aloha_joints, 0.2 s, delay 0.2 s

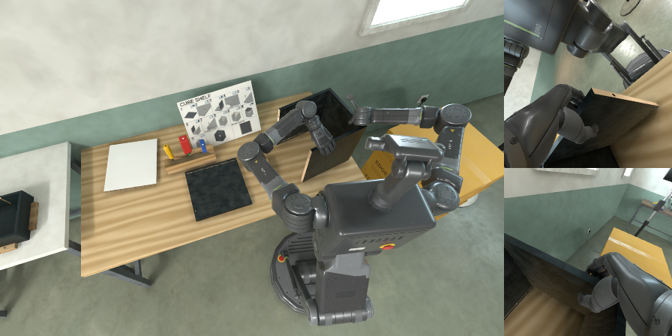R joints 99 34 -108 106 54 -91 146, 537 -182 1025, 34 16 -93, 43 -90 0, 33, tips 15 22 124, 21 71 125, 4 70 125, -12 70 122, -28 73 109. L joints 70 25 -66 90 112 -92 -105, 390 13 1021, 11 -36 -93, 95 30 0, 32, tips 15 -23 124, 21 -70 125, 4 -70 125, -12 -70 122, -28 -74 110. Torso joints 358. Base. Camera -278 386 2033, 51 -4 -86, -10 -100 -2
[1.227, 0.434, -1.160, 1.569, 1.958, -1.606, -1.839, 0.33, 0.015, -0.023, 0.124, 0.021, -0.070, 0.125, 0.004, -0.070, 0.125, -0.012, -0.070, 0.122, -0.028, -0.074, 0.110, 1.729, 0.601, -1.884, 1.843, 0.936, -1.582, 2.556, 0.35, 0.015, 0.022, 0.124, 0.021, 0.071, 0.125, 0.004, 0.070, 0.125, -0.012, 0.070, 0.122, -0.028, 0.073, 0.109, 0.358, 0.000, 0.000, 0.000]

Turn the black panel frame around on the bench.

[1.227, 0.434, -1.160, 1.569, 1.958, -1.606, -1.838, 0.20, 0.015, -0.030, 0.124, 0.021, -0.064, 0.125, 0.004, -0.062, 0.125, -0.012, -0.060, 0.122, -0.028, -0.066, 0.110, 1.729, 0.601, -1.884, 1.843, 0.937, -1.583, 2.556, 0.23, 0.015, 0.027, 0.124, 0.021, 0.065, 0.125, 0.004, 0.062, 0.125, -0.012, 0.061, 0.122, -0.028, 0.064, 0.109, 0.358, 0.000, 0.000, 0.000]
